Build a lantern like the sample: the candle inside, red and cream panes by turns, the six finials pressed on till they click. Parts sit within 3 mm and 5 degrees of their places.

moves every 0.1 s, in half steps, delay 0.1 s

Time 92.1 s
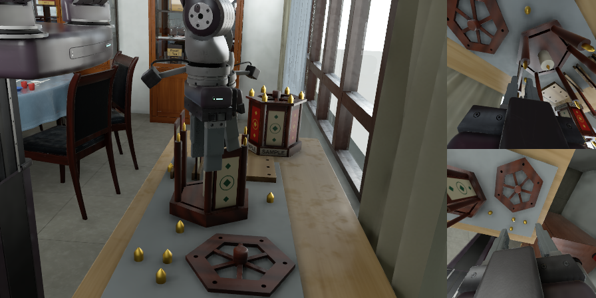C519 R493561411500600500536500407058e463442421 L506569461520598510456500590018e461460487

L480470558488484521500
L478484560488476523512
L478492560490468519500
L478494560493464513500
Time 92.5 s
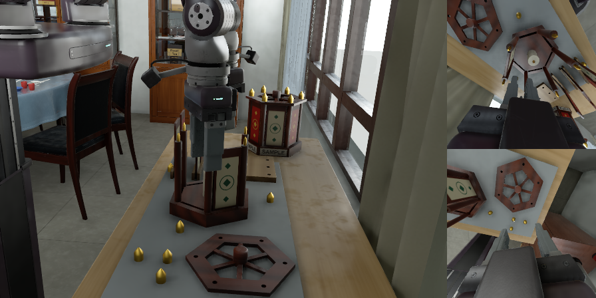C519 R493561411500600500536500407058e463442421 L503562471507600503447501585027e463451496

L477496562495462508500
L477496566498462504500
L477498566500462502500
L477498566500462500500
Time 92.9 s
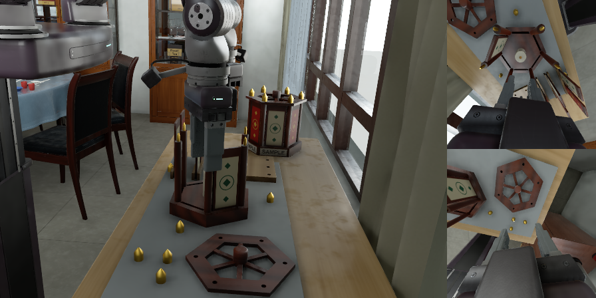C519 R493561411500600500536500407058e463442421 L499561484500600500427501568030e464447504

L475502566502462500500
L473502564502462500500
L473504562502460500500
L473506562500460500500
